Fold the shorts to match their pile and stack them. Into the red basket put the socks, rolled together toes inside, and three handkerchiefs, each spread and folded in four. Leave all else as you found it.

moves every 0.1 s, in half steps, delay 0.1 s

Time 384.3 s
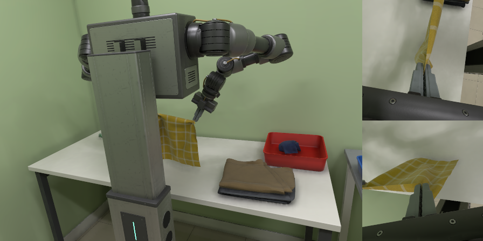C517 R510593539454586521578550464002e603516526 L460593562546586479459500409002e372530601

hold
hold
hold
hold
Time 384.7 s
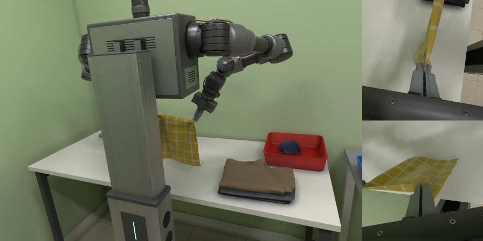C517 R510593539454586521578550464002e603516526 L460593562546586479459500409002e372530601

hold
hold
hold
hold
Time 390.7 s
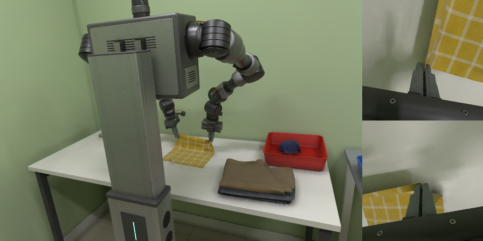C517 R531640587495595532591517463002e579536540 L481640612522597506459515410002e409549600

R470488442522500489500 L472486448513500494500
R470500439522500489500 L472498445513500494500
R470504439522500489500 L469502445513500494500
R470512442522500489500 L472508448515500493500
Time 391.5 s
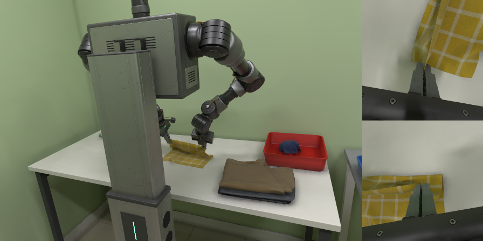C517 R520642566508581558594514468002e576547537 L470642593529593524461534414002e391556593

hold
R500502497
hold
hold
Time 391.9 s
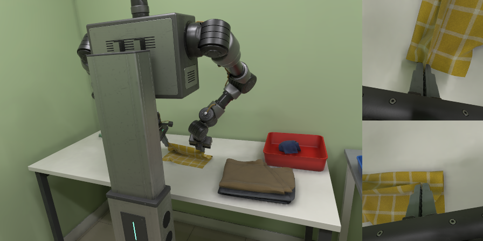C517 R518645563510578562594513468002e568549540 L469645590531592526462537415002e387559590

hold
R500498500500500500500
hold
R500500500
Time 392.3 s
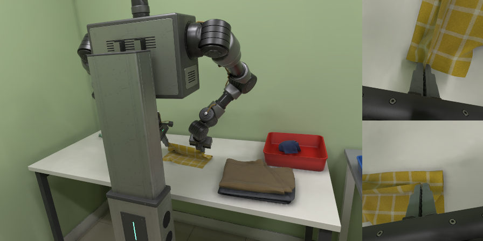C517 R518644563510578562594513469002e568548540 L469645590531592526462537415002e387559590

L500500500
Re506506492
Re520516478
Re530524464
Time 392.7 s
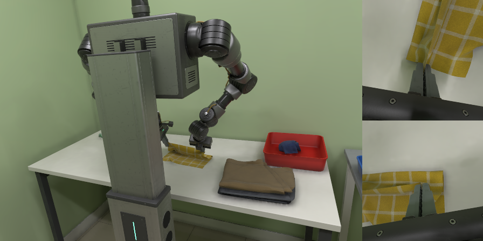C517 R518645563510578562594513469002e568549540 L469645590531592526462537415002e387558590

Re531530459
Re526530457
Re522532455
Re520532455
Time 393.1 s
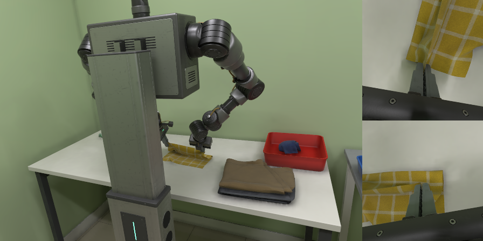C517 R518645562510578562594513468002e574554532 L469645590531592526462537415002e387559590

Re515536453
Re512538448
Re509540445
Re504542442
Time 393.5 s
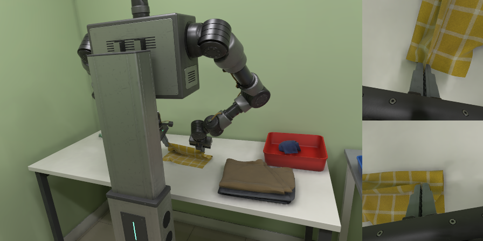C517 R518645562510578562594513468002e578564519 L469645590531592526462537415002e387559590

Re501544439
Re496544436
Re490544432
Re485544426
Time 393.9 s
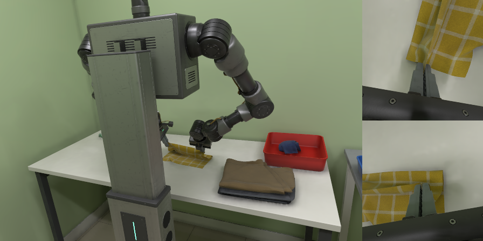C517 R518645562510578562594513469002e578572506 L469645590531592526462537415002e387559590

Re478546424
Re474544425
Re468544425
R499500493e471532444 L495500491503500497500
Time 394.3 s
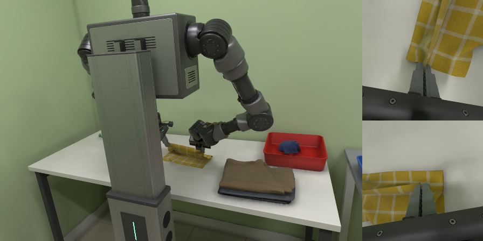C517 R518645562509578562594513469002e575579495 L469645589531592526462537415002e387559590

R490500482e478518471 L488502476506500498500
R485500473 L482504466506500498500
R481502469 L480504464506500498500
R481502469 L480506464507500496500
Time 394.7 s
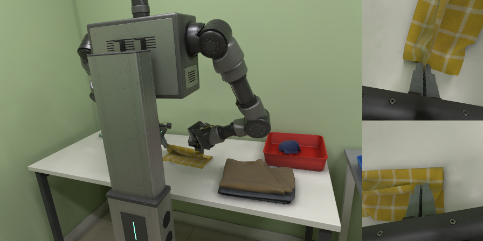C517 R516645558509578562594514469002e570584487 L466645584532590529462540417002e383560588

R481502471 L483506464507502496500
R485510476 L484512472507500496500
R490522482 L489522481
R493532485 L493530488505500496500
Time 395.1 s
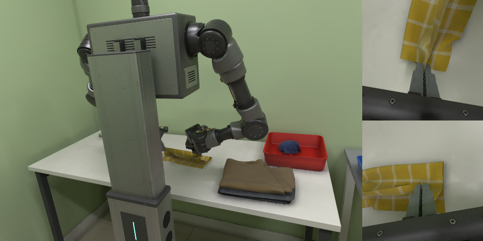C517 R513647553510578562594514469002e567585486 L463648578534588533463544418002e380563584

R493534488 L495532491505500496500
R494534490 L495534491504500499500e512514493
R495534491 L495536491
R498526494 L498528494
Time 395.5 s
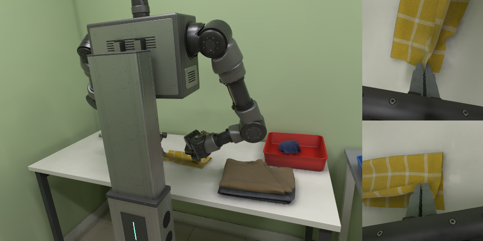C517 R511653551510578562594513469002e565587484 L462654577535587535463547420002e381565583

R500514497
hold
L500500500
hold
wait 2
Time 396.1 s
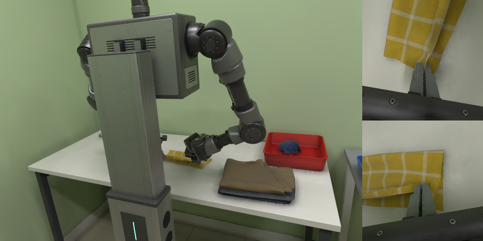C517 R511655550510578562594513469002e564587483 L462657576535587535463547420002e383566582

hold
R503500500
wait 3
R500500500e502498509 L500500500
Re510490534
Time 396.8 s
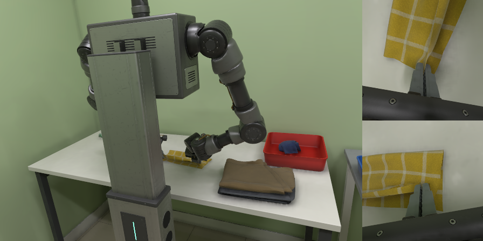C517 R512655550510578562594514469002e564587483 L462657576535587535463547420002e383566582

Re518480558
Re518474571
Re514472572
R500500500e511470572
